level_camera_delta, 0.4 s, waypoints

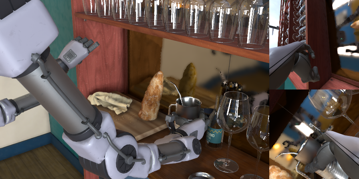R 185 463 927, -8 0 100, 100 -1 8, 82, tips 15 1 125, 25 99 127, 5 97 126, -15 97 122, -38 95 107. L -164 267 1112, 37 -14 92, -64 68 36, 16, tips 15 -25 108, 23 -68 109, 5 -43 74, -11 -40 66, -27 -37 60. Base. Camera 1486, 0 37 93, 100 0 0

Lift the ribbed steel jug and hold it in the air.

R494484502501498500484t501533498i499483502m500488500r501493501l499498501 L501499500499501499501t500500500i500500500m500500501r500500499l500500499 B500500500
